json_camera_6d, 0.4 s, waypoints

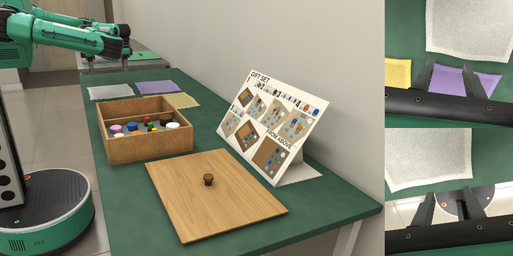R -556 -314 1592, -1 91 42, 38 39 -84, 46. L -385 -341 1654, -2 90 43, -37 -40 84, 46. Base. Camera 544, 1 -91 -42
{"right": {"position": [-0.556, -0.314, 1.592], "rotation": [0.927, -0.150, 0.344, 0.375, 0.395, -0.839], "gripper": 0.046}, "left": {"position": [-0.385, -0.341, 1.654], "rotation": [-0.928, 0.145, -0.345, -0.373, -0.402, 0.836], "gripper": 0.046}, "base": [0.000, 0.000, 0.000]}

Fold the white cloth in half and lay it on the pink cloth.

{"right": {"position": [-0.584, -0.267, 1.671], "rotation": [0.927, -0.150, 0.344, 0.375, 0.404, -0.834], "gripper": 0.046}, "left": {"position": [-0.407, -0.295, 1.734], "rotation": [-0.927, 0.144, -0.345, -0.374, -0.400, 0.837], "gripper": 0.046}, "base": [0.000, 0.000, 0.000]}
